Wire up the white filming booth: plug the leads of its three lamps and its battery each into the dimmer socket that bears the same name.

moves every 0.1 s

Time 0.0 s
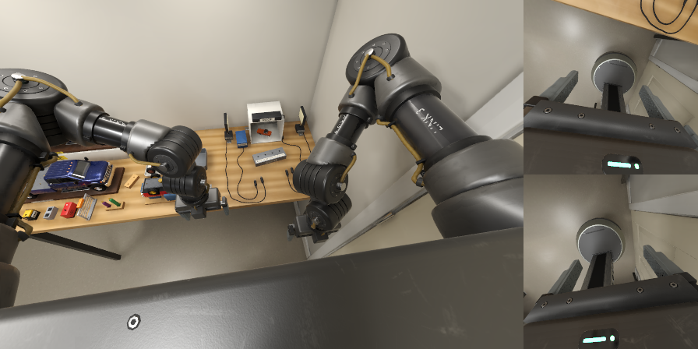C558 R537654288500600500599500514110e558554338 L458649303500600500599500514110e404555315

hold
B500500502
B500500508
B500500516
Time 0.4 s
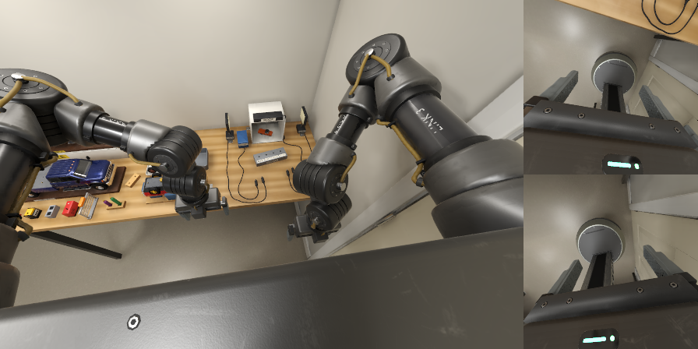C558 R536654288500600500599500514110e558554338 L458649303500600500599500514110e404555316

B500500524
B500500532
L498500499 B500500539
B500500546
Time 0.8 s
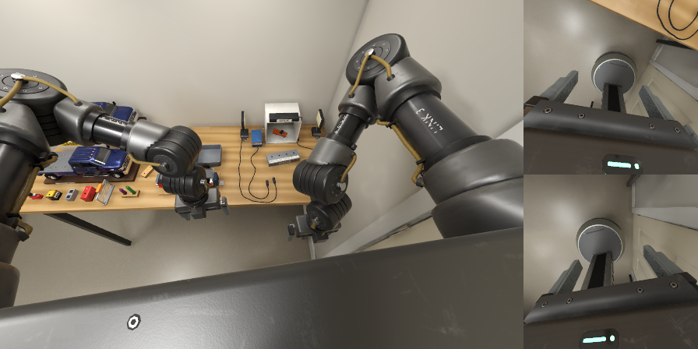C558 R537654288500600500599500514110e560554337 L458649303500600500599500514110e406555317

R499500500 B500500552
B500500559
B500500565
B500500569
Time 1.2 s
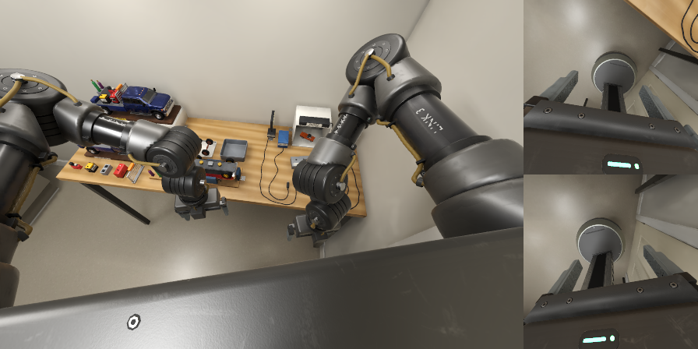C558 R536655288500600500599500514110e558554338 L458649303500600500599500514110e404555315

B500500574
B500500577
B500500581
B500500582
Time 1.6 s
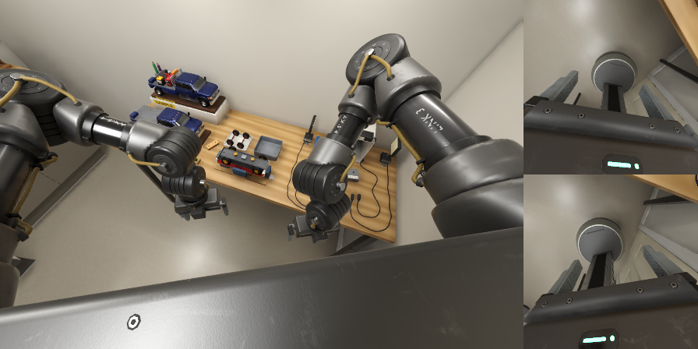C558 R536654288500600500599500514110e558554338 L458649303500600500599500514110e404555315

B500500586
B500500585
B500500585
B500500585
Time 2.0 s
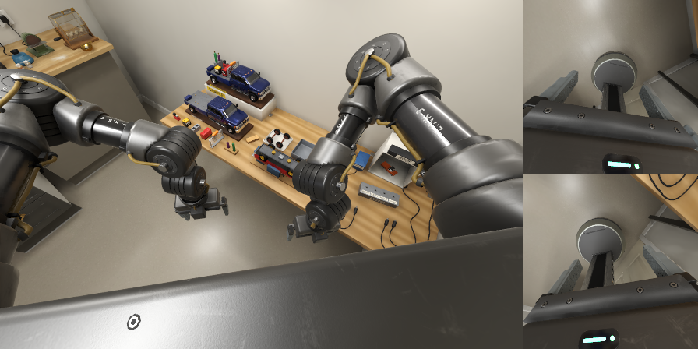C558 R536654288500600500599500514110e562554336 L458649303500600500599500514110e407555318

B500500584
B500500581
B500500578
B500500576
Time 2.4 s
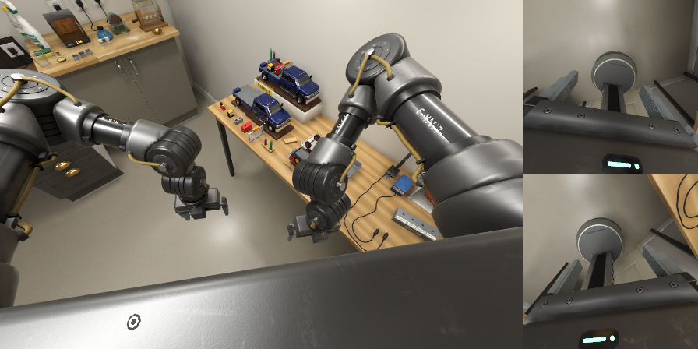C558 R536654288500600500599500514110e558554338 L458649303500600500599500514110e404555315

B500500571
B500500566
B500500560
B500500554
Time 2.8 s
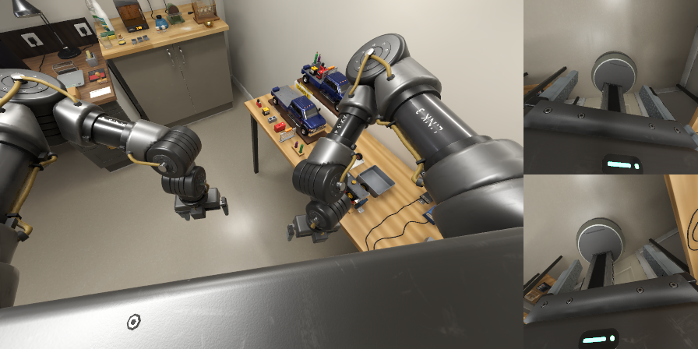C558 R536654288500600500599500514110e561554337 L458649303500600500599500514110e406555317

B500500548
B500500540
B500500534
B500500526
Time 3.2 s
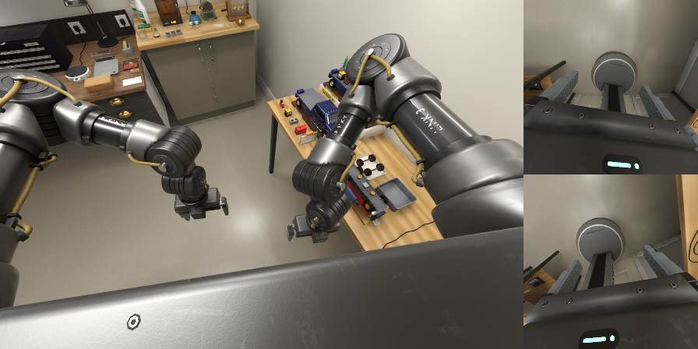C558 R536654288500600500599500514110e559554337 L458649303500600500599500514110e405555316

B500500518
R501500499 L501500501 B500500509
B502500503
B510500500
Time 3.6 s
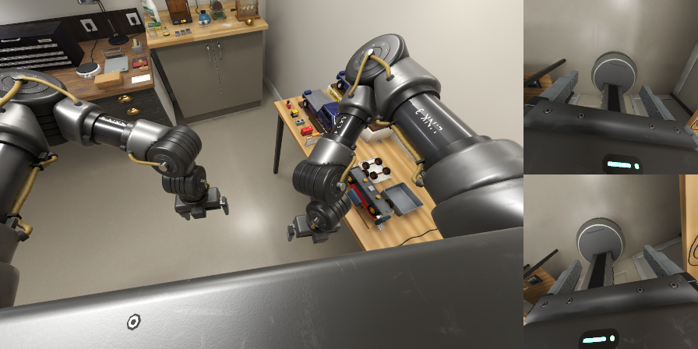C558 R537654288500600500599500514110e558554338 L458649304500600500599500514110e404555315

R501500501 L501500500 B521500500
B533500500
B544500500
B553500500
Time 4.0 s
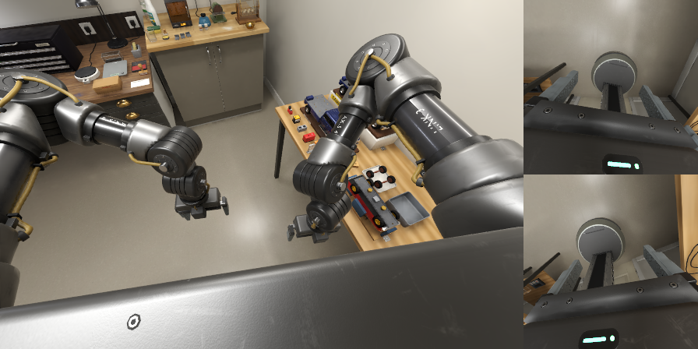C558 R537654289500600500599500514110e558554336 L458649304500600500599500514110e405556313

B560500500
B564500500
B565500501
B564500501
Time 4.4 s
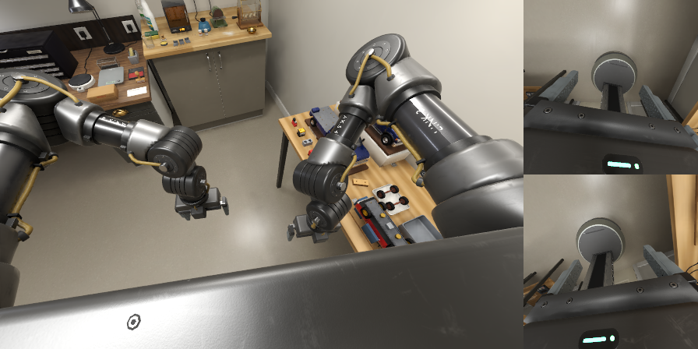C558 R537654288500600500599500514110e558554334 L458649303500600500599500514110e405555312

B562500501
B557500500
B550500500
B541500500
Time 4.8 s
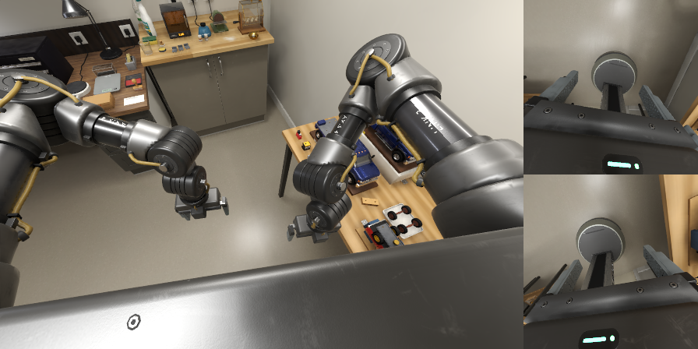C559 R537655288500600500599500514110e559554335 L458649303500600500599500514110e405555312

B531500500
B520500500
hold
B500500495
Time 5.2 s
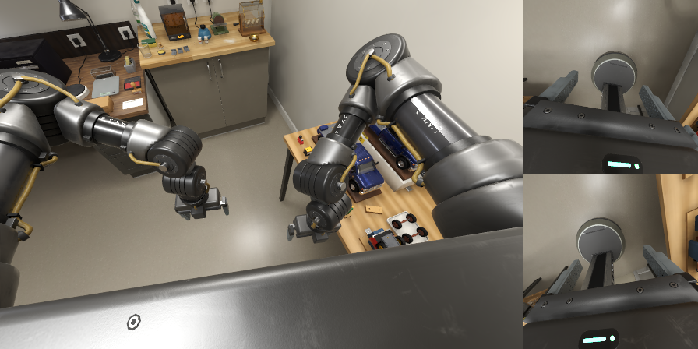C559 R537655288500600500599500514110e558554337 L458649303500600500599500514110e404555314

B499500485
B500500473
B500500464
L502501503 B500500455
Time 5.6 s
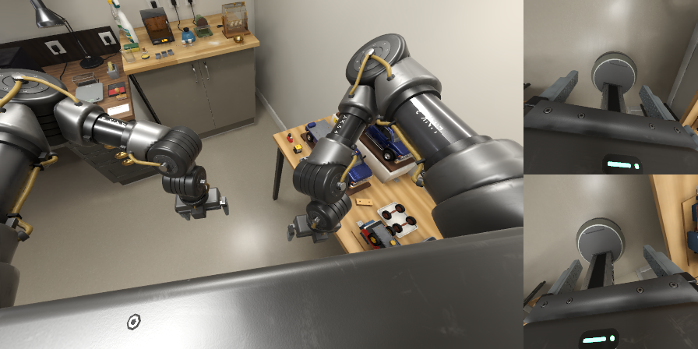C558 R537654288500600500599500514110e556554339 L458649303500600500599500514110e403555313

B500500446
B500500439
R501499498 B500500432
L501499499 B500500427
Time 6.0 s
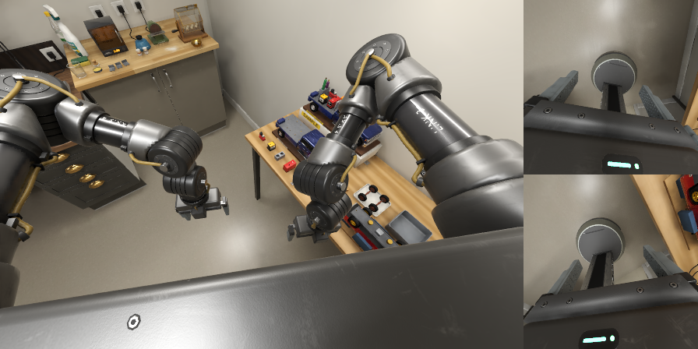C558 R537654288500600500599500514110e555554340 L458649304500600500599500514110e402556313

R501500500 B500500422
B500500419
B500500417
R501500499 B500500418
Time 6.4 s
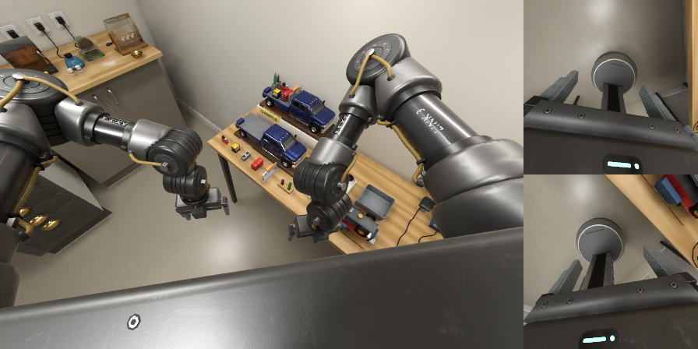C558 R537654288500600500599500514110e554554339 L458649303500600500599500514110e401555312

B500500417
B500500421
B500500424
B500500428
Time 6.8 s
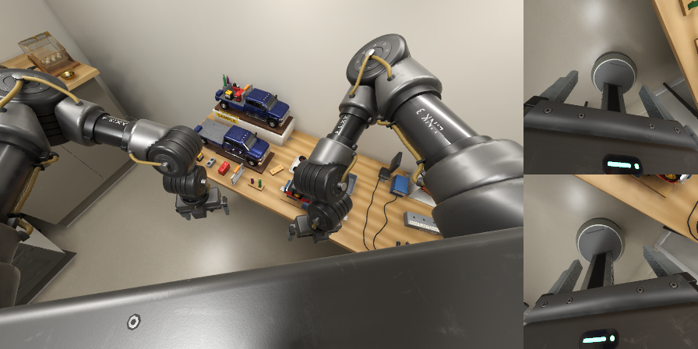C558 R537654288500600500599500514110e555554339 L458649304500600500599500514110e402555312

B500500435
B500500442
B500500449
B500500458
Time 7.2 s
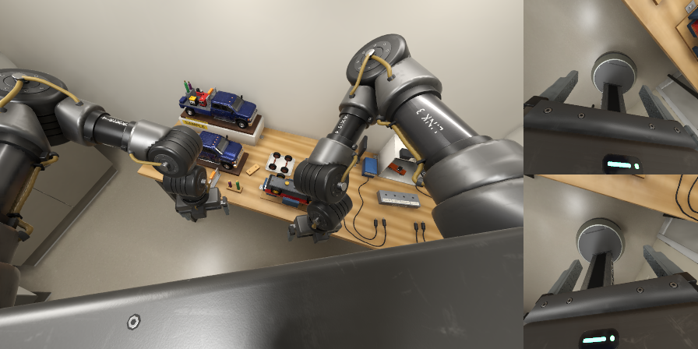C558 R537654288500600500599500514110e558554338 L458649304500600500599500514110e404555315

R499500500 B500500469
B500500478
L498500499 B500500488
R498499500
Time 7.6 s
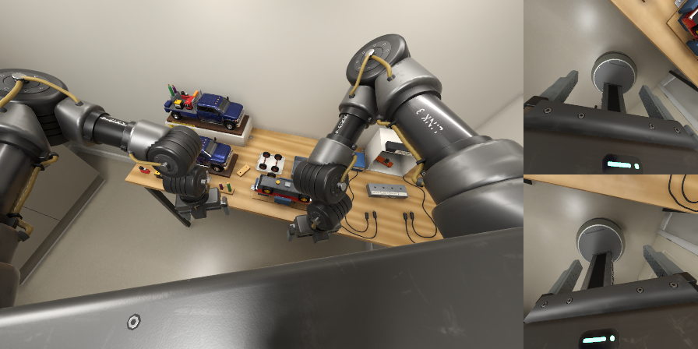C558 R537655288500600500599500514110e558554338 L458649303500600500599500514110e404555315

hold
hold
hold
hold
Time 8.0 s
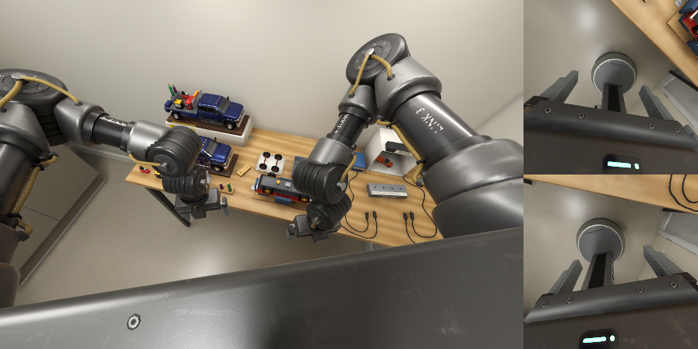C558 R537654288500600500599500514110e558554338 L458649303500600500599500514110e404555315

hold
R499500499
R497500496499502501500
R493501492497505502500
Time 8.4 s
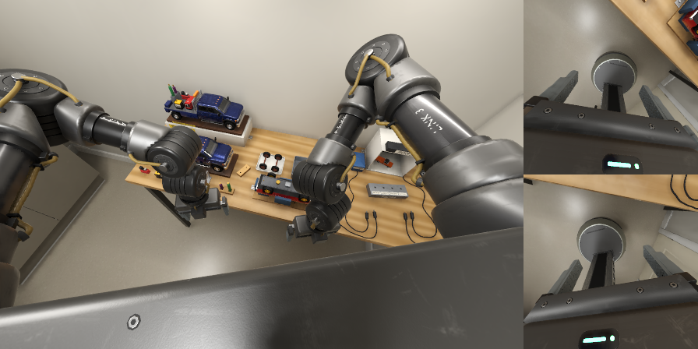C558 R536654287499600499599501512110e558554338 L458649303500600500599500514110e404555315

R490502488496507503500e506511501
R486502485494509504500e509515499
R483502481493512504500e509519500
R479501478491515505500e510521498
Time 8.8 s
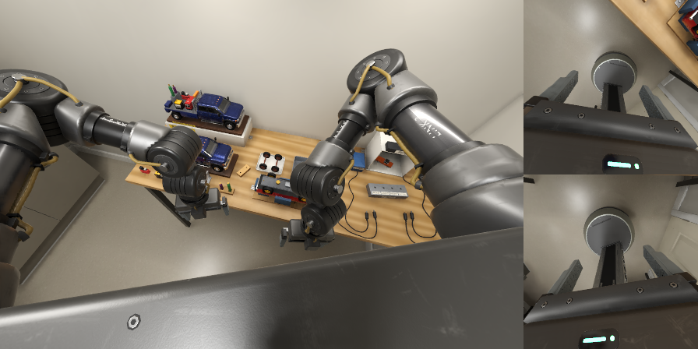C558 R529656281493599491600507496110e560560338 L458650303500600500599500514110e404556315

R476499475489517505500e513525497
R473498474487519506500e515527494
R471496473486522506500e518531494
R468493473484525505500e519535492
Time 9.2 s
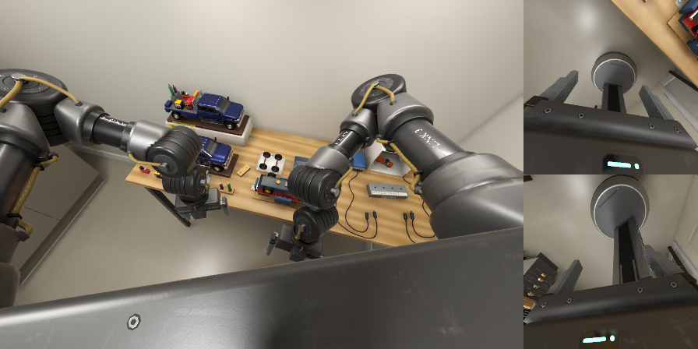C558 R518654270480595476593511466110e566571336 L458649303500600500599500514110e404555315

R467490474482527505500e520536488
R466487476480528504500e523537486
R466484479478530503500e525539483
R467482484476532502500e527539480
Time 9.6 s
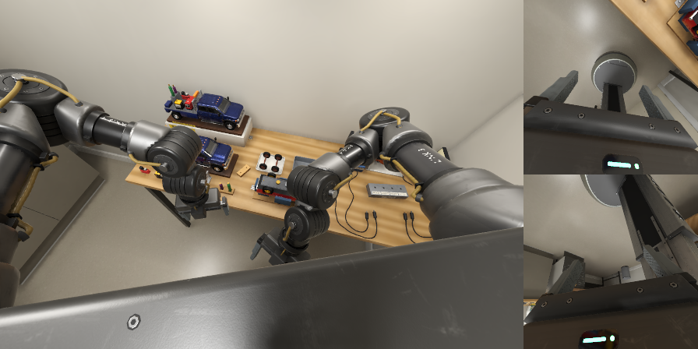C558 R504648261463584461571499429110e574586330 L458649303500600500599500514110e404555315

R469480489474533501500e529540476
R471479496472535500500e531539471
R474479502470536498500e533539467
R479480509469536497500e533536464
